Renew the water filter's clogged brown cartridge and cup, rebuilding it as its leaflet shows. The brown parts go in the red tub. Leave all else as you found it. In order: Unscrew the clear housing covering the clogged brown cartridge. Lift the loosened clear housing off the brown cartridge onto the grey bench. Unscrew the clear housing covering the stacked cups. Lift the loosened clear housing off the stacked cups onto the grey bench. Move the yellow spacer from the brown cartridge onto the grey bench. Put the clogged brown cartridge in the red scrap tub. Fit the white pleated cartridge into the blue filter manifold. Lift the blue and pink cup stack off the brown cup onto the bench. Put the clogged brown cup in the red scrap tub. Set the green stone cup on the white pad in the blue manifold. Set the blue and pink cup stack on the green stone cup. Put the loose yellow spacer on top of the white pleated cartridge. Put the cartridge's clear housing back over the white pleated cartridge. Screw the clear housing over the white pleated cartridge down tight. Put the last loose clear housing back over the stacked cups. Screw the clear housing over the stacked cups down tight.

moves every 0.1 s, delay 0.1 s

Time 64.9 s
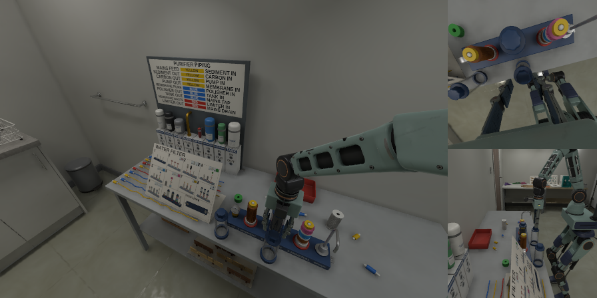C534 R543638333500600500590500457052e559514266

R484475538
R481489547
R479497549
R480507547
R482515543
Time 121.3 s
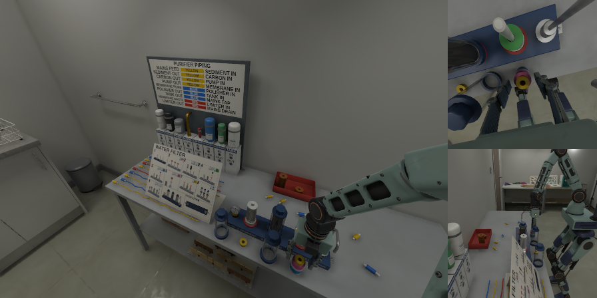C534 R567670321499600499590500457063e573524277

R500526500
R500518500
R500509500
hold
hold
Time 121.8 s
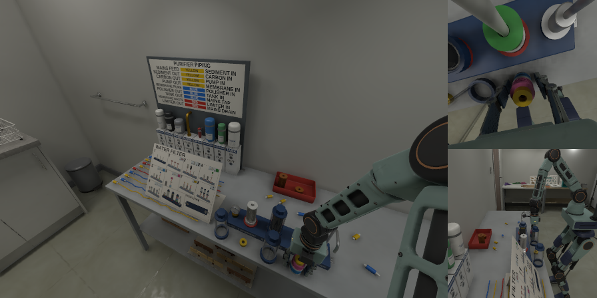C534 R567682321499600500590501456063e574531288

R500500500500500499466
hold
R500500500500500500500
hold
hold
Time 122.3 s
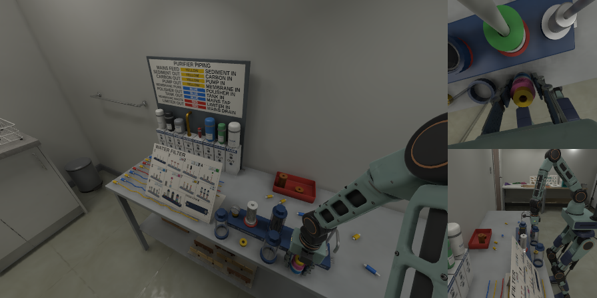C534 R567682321500600500590500456045e573531289

hold
R500499500
R500492500
R500482500
R500472499
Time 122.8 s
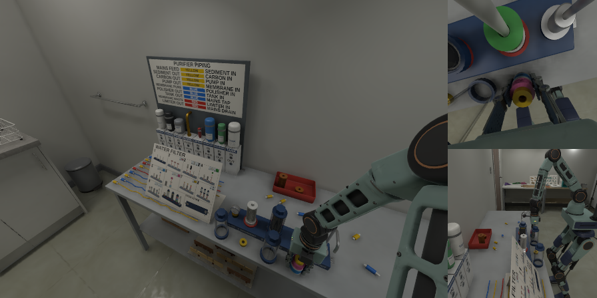C534 R567681321500600500590500456043e573530287

R500466499e502482469
R500461500
R500460500
R499459500
R500459502
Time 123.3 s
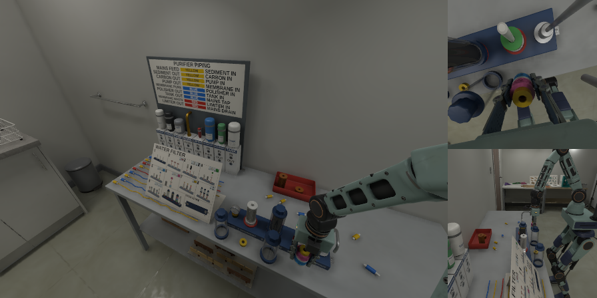C534 R567662321500600500590500456043e571520271

R504460507
R507462514
R513471525
R518481534
R519490536
